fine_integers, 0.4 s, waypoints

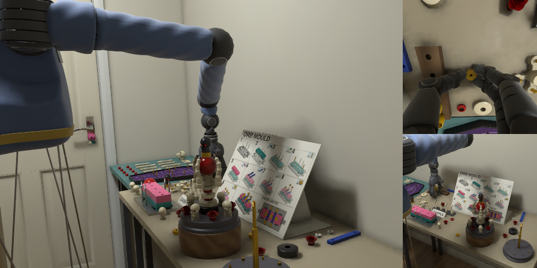R 753 200 23, -1 0 -100, -100 8 1, 13, tips 0 -19 176, 15 17 178, -15 17 178. Base. Camera 50 -1443 505, 37 92 -15, 92 -38 -5
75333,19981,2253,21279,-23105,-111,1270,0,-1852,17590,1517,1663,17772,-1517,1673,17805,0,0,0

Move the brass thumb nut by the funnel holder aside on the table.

75323,19979,2254,21282,-23103,-111,2044,0,-2324,17618,1517,2133,17792,-1517,2147,17824,-2,1,-3
